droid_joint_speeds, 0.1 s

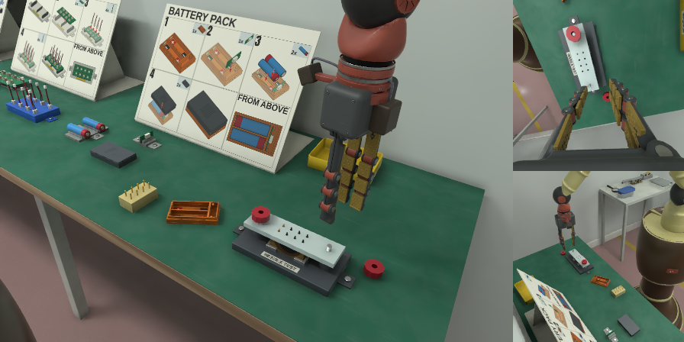R joints 78 21 32 86 0 41 73, 158 -578 118, 0 -1 -100, 50 -87 0, 44. Torso joints 260. Base. Camera -232 -329 452, 80 -25 -55, -27 -96 4

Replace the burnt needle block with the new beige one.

[-0.29, -0.28, 0.11, 0.33, 0.02, -0.14, 2.19, 0.67, 0.000, 0.000, 0.000, 0.00]
